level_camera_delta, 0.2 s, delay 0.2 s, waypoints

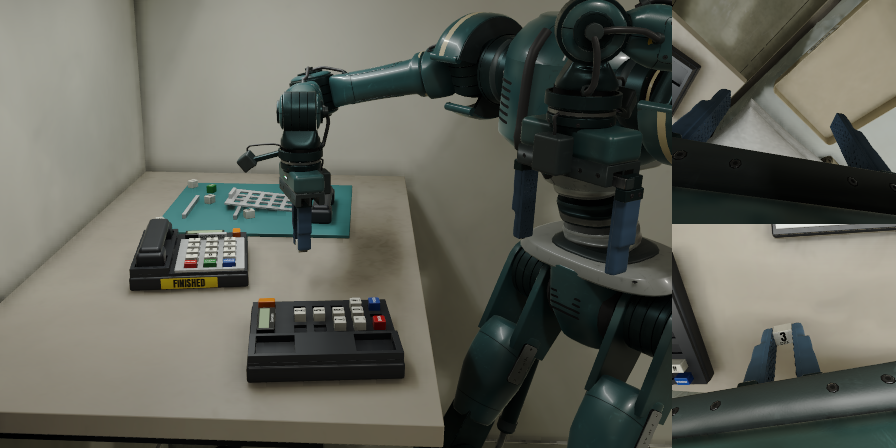R -52 418 1174, 1 100 0, -29 0 96, 19. L 234 259 726, 0 100 0, 53 0 -85, 110. Base. Camera 497, 0 32 95, 100 -1 0

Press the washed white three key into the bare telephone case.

R502502385499514501481 L500500500500500500500 B500500500
